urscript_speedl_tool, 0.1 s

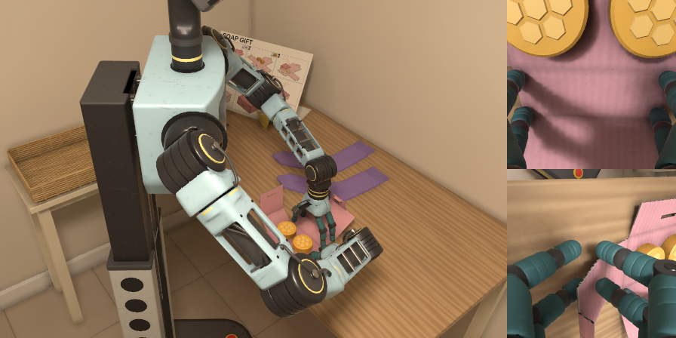R 203 987 860, -30 86 42, -52 -52 68, 11, tips 19 -16 129, 19 11 128, -19 11 127, -19 -12 128. L 205 1019 1052, 0 100 0, -61 0 79, 110, tips 19 63 131, 19 -63 131, -19 -63 131, -19 63 131. Base. Camera 1032, 2 61 80, 100 -3 0

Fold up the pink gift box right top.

speedl(in_tool([-0.004, 0.003, -0.012, 0.00, 0.00, 0.00]), a=5) # right
rq_move(234) # right
set_thumb([0.000, 0.000, 0.000]) # right
set_index([0.000, 0.000, 0.000]) # right
set_middle([0.000, 0.000, 0.000]) # right
set_ring([0.000, 0.000, 0.000]) # right
speedl(in_tool([0.000, 0.000, 0.000, 0.00, 0.00, 0.00]), a=5) # left
rq_move(38) # left
set_thumb([0.000, 0.000, 0.000]) # left
set_index([0.000, 0.000, 0.000]) # left
set_middle([0.000, 0.000, 0.000]) # left
set_ring([0.000, 0.000, 0.000]) # left
set_base([0.000, 0.000, 0.00])
